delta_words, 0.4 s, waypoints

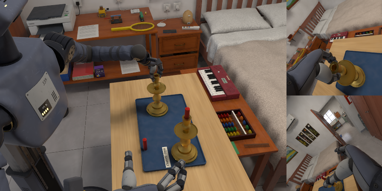R -5 449 313, 26 19 95, 96 2 -27, 96, tips 15 -12 123, 21 106 124, 4 106 125, -13 107 122, -28 104 102. L 20 761 1052, 0 100 0, -63 0 -77, 31, tips 15 -23 125, 24 -69 126, 6 -69 126, -10 -40 66, -21 -39 60. Camera 1005, -4 64 76, 100 6 0

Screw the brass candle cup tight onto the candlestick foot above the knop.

R away 1 L down 1 cw 43 close 18t501476492i499511497m500510496r500500496l501500497
